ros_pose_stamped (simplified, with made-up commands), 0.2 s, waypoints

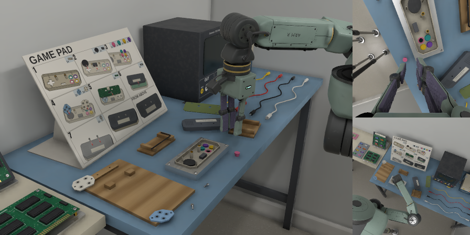R 522 -82 83, 2 -6 -100, 94 -33 4, 23. Base. Camera 152 703 487, 52 -75 -41, -82 -57 0
pose: {position: {x: 0.5222, y: -0.0815, z: 0.0833}, orientation: {x: 0.814, y: 0.580, z: -0.008, w: 0.031}}
gripper: {position: 0.0233}
base: {forward: 0.0000, left: 0.0000, turn_left: 0.000}

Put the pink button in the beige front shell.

pose: {position: {x: 0.5082, y: -0.0894, z: 0.0860}, orientation: {x: 0.738, y: 0.675, z: -0.003, w: 0.007}}
base: {forward: 0.0000, left: 0.0002, turn_left: 0.000}
